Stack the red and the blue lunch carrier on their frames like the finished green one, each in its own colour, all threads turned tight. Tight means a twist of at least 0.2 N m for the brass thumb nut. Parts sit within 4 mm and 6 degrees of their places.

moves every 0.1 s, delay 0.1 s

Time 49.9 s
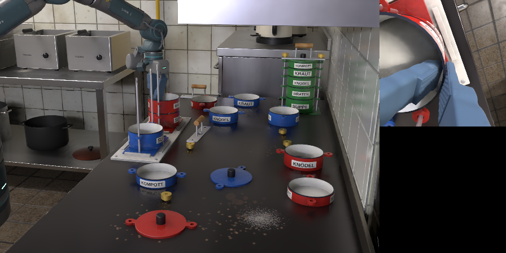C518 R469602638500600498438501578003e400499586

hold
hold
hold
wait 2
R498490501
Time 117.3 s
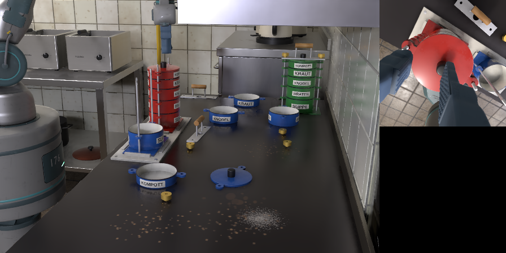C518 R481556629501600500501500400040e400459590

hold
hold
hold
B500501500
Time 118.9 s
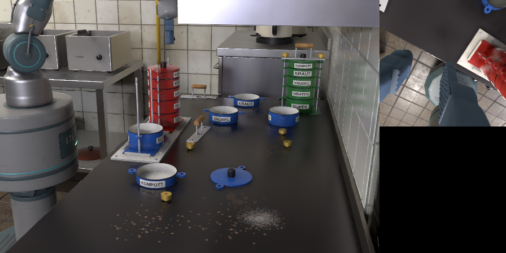C518 R481555682502600500501500400040e400459640

B497516500
hold
hold
hold
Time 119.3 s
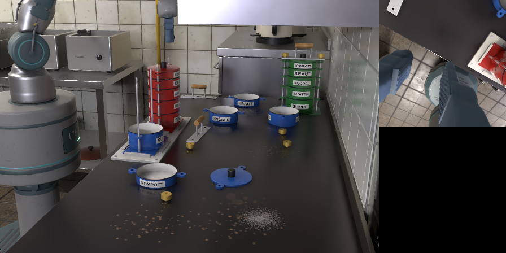C518 R481555690502600500500500400040e399459648

hold
hold
hold
R500499500
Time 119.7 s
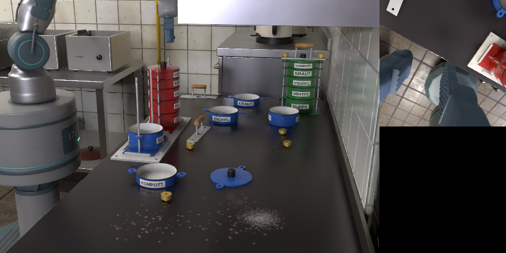C518 R481555690502600500500500400040e399459648

R503503504501501499500
R507509510501502499500
R512516517502503498500
R517521524503504497500
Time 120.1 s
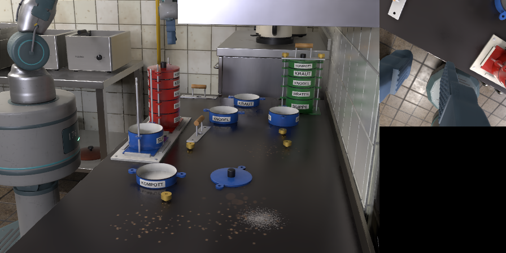C518 R483558692503600501499501400040e401460650

R521526529504506496500
R524529532504506496500
R525531533504506495500
R525531533504506495500
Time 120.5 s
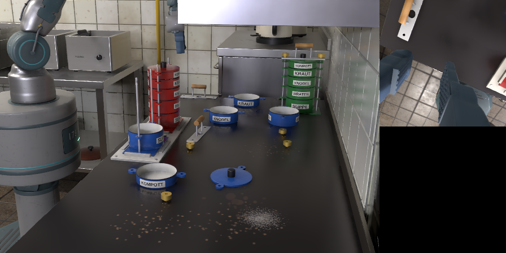C518 R493569705508600505491506401040e410466657

R524531533504507495500
R525532532504507494500
R524534531504506494500
R522535529504505495500
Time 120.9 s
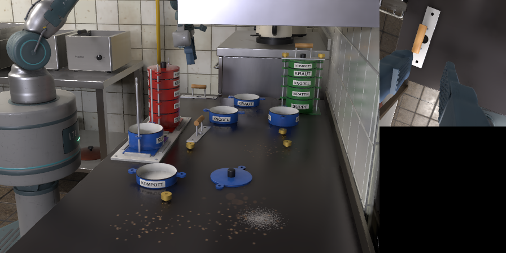C518 R503583718515598509482511402040e420476666

R518534523503504496500
R513532517503503497500
R506525509
R501518502
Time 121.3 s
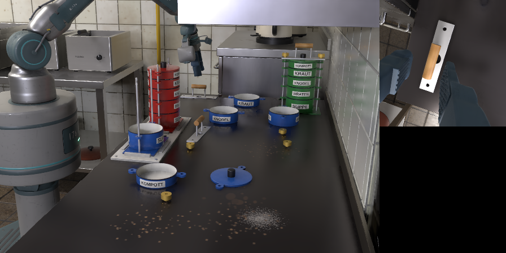C518 R510598727520597511478516404040e427487673

R499508499500500499500
R499502499
hold
hold
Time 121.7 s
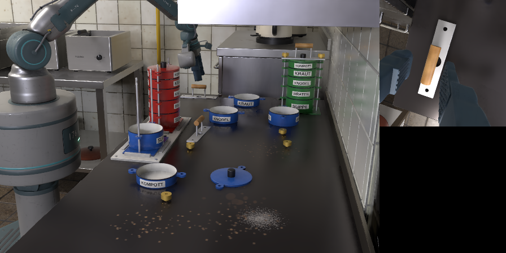C518 R510601727520597511478516404040e429490674

R499505500
R499512502
R499517503
R499516503
R500514502
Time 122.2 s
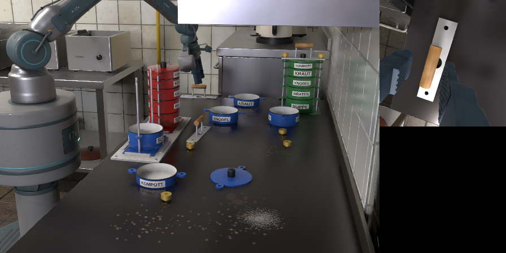C518 R510606728520597511478516404040e430492676

R500512503
R500511504
R500509506
R501506506
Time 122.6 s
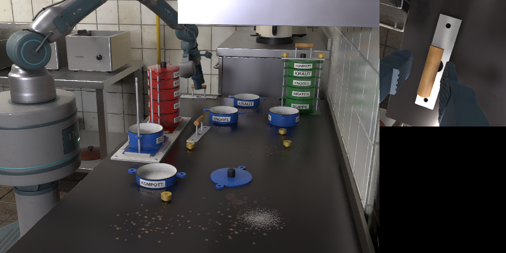C518 R511612730520597511478516404040e432496678

R500505504
R500502502
hold
hold
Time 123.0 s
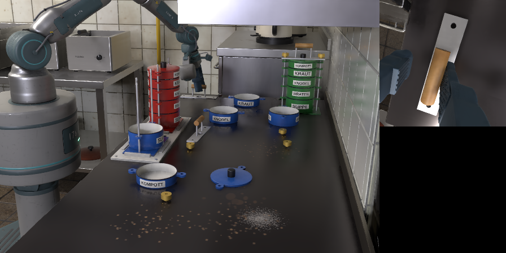C518 R511615732520597511478516404040e433498679

R499498499500501500460
hold
hold
hold
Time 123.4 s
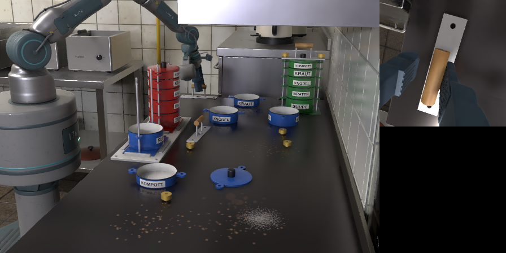C518 R511615732520597511477516404021e433499679

hold
hold
R499490500
R499481498
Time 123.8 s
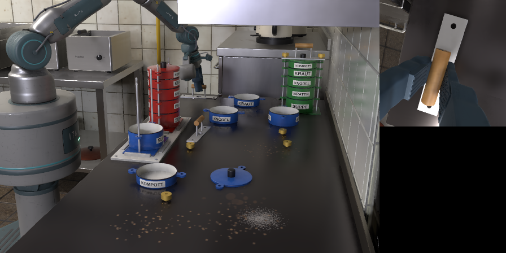C518 R511615732520597511477516404016e433499679

R497471492501503499500
R494467483501507499500
R490463472500511500500
R488461463499515501500
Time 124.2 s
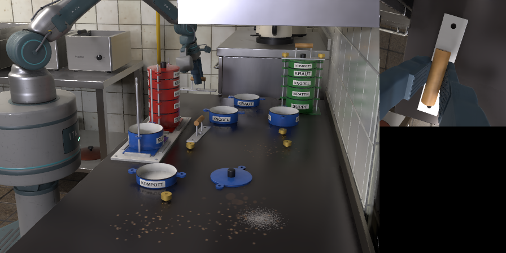C518 R510603728522597511471517406016e429492676

R486462458500518500500
R485463456500519500500
R485464456499519500500
R486464455499518501500
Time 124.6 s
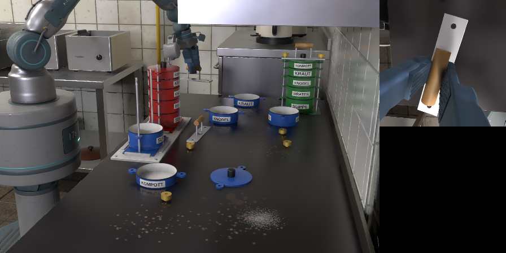C518 R504589711524597505449517416016e420477666

R485465455499519500500
R485465454499519500500
R484464455499519500500
R485465455500519501500
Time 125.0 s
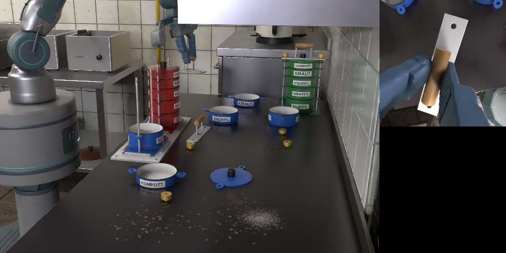C518 R498575693525597498428517432016e410466656

R484465454500519500500
R484465454499519500500
R484465454499519500500
R484467454499520501500
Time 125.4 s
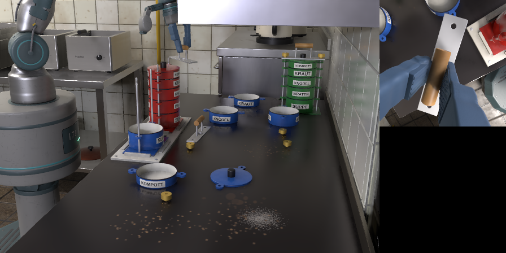C518 R492561675524597492413518454016e399459646

R483470453499520501500
R480474452499520500500
R478481451500520500500
R475487450500519501500
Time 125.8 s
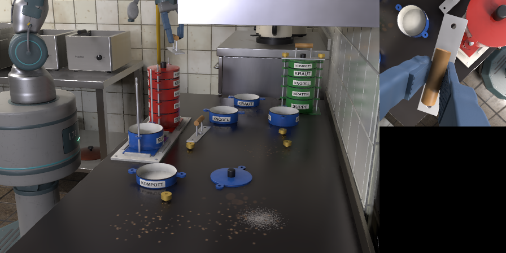C518 R484550656521597485404517480016e388454638

R473494450500519501500
R473498450499519501500
R474500454499518501500
R477500460500516501500
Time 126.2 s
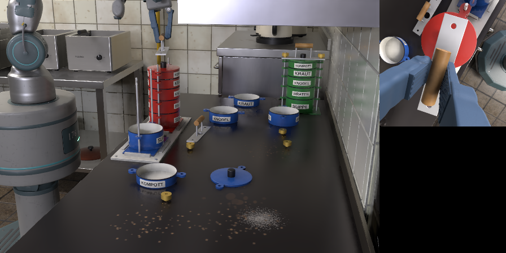C518 R473548636515597481402517506016e378451632

R482500470500512501500
R487500479500508500500
R494500489499505500500
R497499496
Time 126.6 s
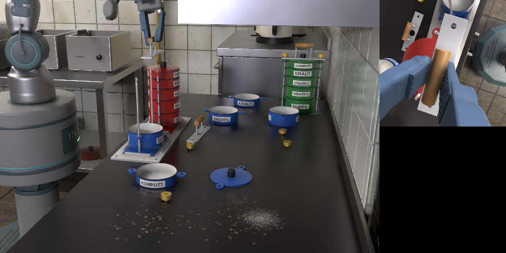C518 R467549625512597479404516521016e372451630

hold
hold
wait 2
R505499501
R511499503500499500500
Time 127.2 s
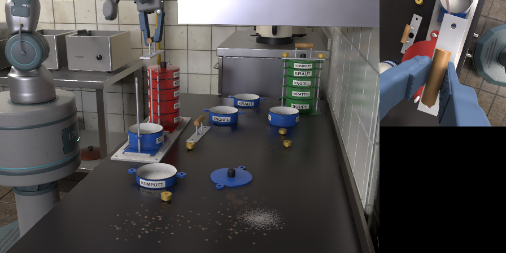C518 R467549625511597479404516522016e372451630

R516500505
R518502506
R515506505
R509508503
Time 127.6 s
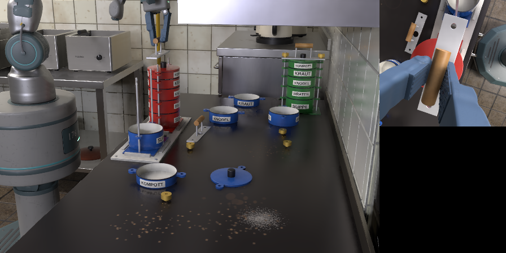C518 R473549626511597479404516521016e378451631

R503509502
R500508501
R499508500
R499507499
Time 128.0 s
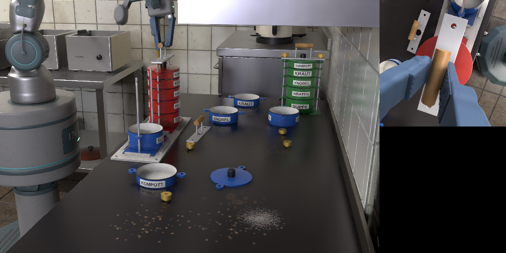C518 R475553627511597479404516521016e382452632

hold
R499500500
hold
hold
hold
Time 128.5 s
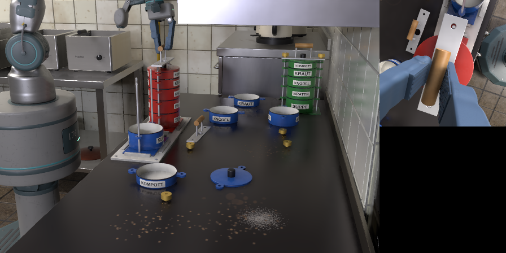C518 R475556627511597479404516521016e383452632

hold
hold
R499499500
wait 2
R499504500
R499509500
R499510500
R499507500
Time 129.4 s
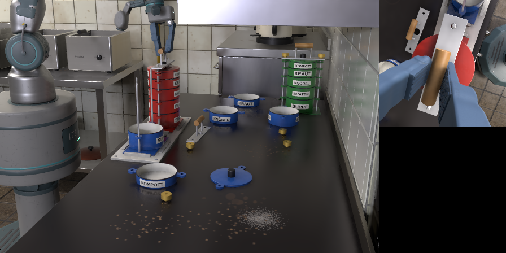C518 R475558627511597479404516521016e384453632

hold
R499500500
hold
hold
R499499500500500500516
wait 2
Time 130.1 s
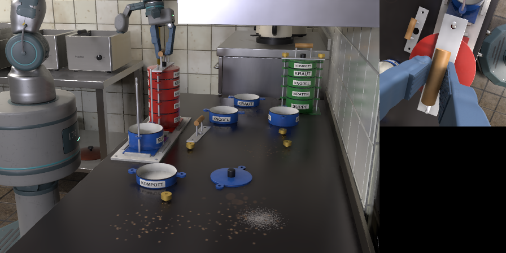C518 R475560627511597479404516521016e385453632

hold
hold
hold
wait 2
R496491500
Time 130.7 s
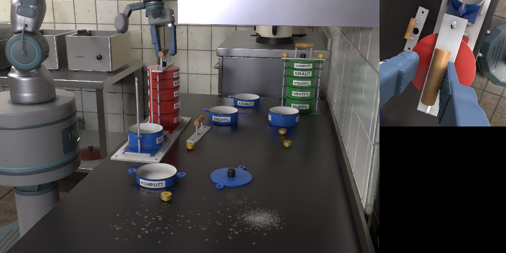C518 R475560628511597479404516521033e385453632

R493482501500500500512
R492472501
R496470500500499500500
R506473496499496500500
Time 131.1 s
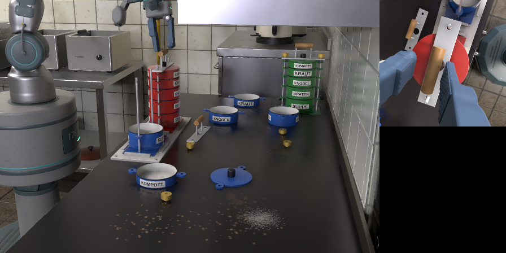C518 R473552628511597479404516521043e380452631

R517482492497492501500
R530495487496487502500
R538508484495484502500
R542519482494482501500
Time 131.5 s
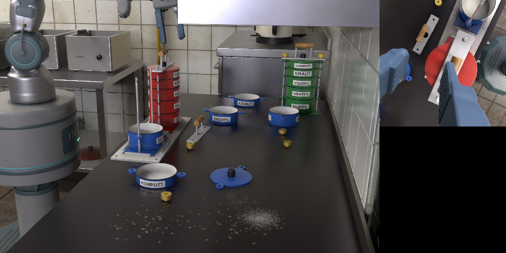C518 R482547624512596477401514507045e383452631

R541526483493482500500
R541530483493481499500
R540533483493481498500
R540535484493481498500
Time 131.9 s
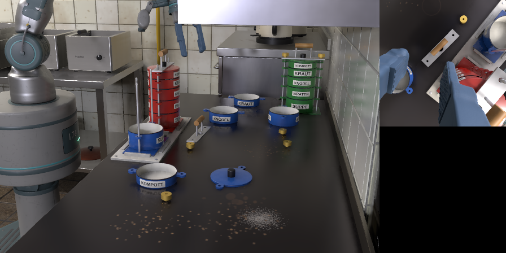C518 R499558617518594472403512480045e399457631

R540536485493482498500
R541538486493482497500
R540539488493482496500
R540539492493482496500
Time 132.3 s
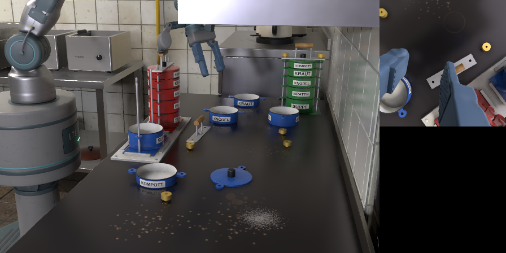C518 R516574611527591469412511454045e415465630

R541539494493482496500
R544538495494483496500
R545535494495484497500
R547532495495485497500
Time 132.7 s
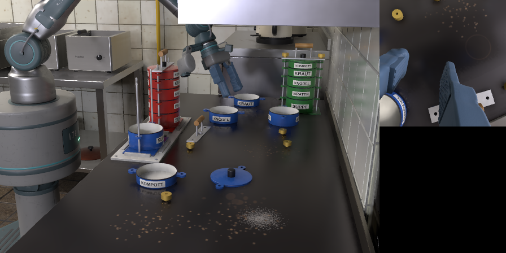C518 R534590608538588470426509433045e430476629

R549530495495485497500
R550529495495485498500
R551527495495486498500
R552524495496486498500
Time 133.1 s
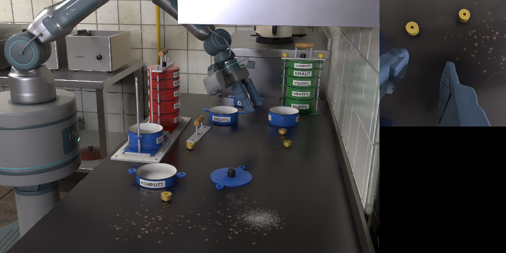C518 R554603605545585472442504419045e444492627

R552520496497486498500
R546515497497487499500
R538511498497490499500
R527506499498493499500
